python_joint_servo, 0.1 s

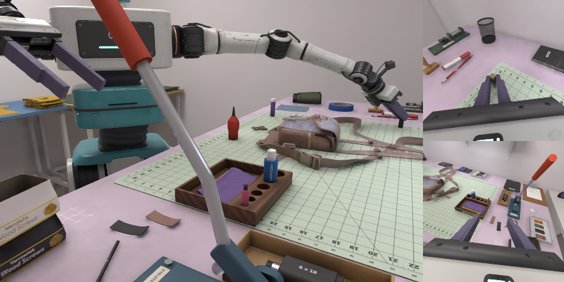R joints 97 65 -83 127 -94 45 18, 485 -98 229, 53 63 -57, 77 -64 0, 80. L joints 97 86 -129 41 -114 33 65, 287 980 48, 11 78 -62, 99 -14 0, 15. Torso joints 384. Base. Camera 1058 -79 291, -89 35 -30, 36 93 0
right.servo_j([1.696, 1.138, -1.454, 2.217, -1.645, 0.790, 0.309])
right.gripper.move(0.080)
left.servo_j([1.697, 1.501, -2.247, 0.709, -1.985, 0.583, 1.134])
left.gripper.move(0.015)
torso.move(0.384)
base.move(0.000, 0.000, 0.000)

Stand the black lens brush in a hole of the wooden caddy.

left.servo_j([1.706, 1.506, -2.240, 0.714, -1.994, 0.591, 1.128])
left.gripper.move(0.000)
